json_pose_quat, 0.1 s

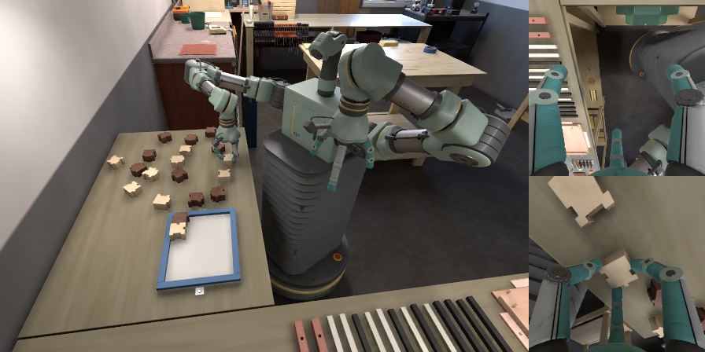R 335 -185 34, 0 0 -100, -7 -100 0, 47, tips 0 -32 147, 26 15 146, -28 17 147. L 317 311 291, 0 0 -100, 0 -100 0, 142, tips 0 82 147, 71 -41 147, -71 -41 147. Base. Camera 800 612 703, -48 -59 -64, -79 62 3
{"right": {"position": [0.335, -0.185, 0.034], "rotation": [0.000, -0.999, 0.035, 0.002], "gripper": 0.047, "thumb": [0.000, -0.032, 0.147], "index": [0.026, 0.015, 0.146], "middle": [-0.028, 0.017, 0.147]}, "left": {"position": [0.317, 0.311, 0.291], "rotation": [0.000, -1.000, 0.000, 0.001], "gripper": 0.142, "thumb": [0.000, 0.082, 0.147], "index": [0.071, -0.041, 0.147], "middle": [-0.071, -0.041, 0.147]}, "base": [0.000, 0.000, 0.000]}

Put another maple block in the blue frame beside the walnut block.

{"right": {"position": [0.335, -0.186, 0.039], "gripper": 0.033, "thumb": [0.000, -0.021, 0.143], "index": [0.014, 0.008, 0.142], "middle": [-0.014, 0.008, 0.141]}, "left": {"rotation": [0.000, -1.000, 0.000, 0.000]}}
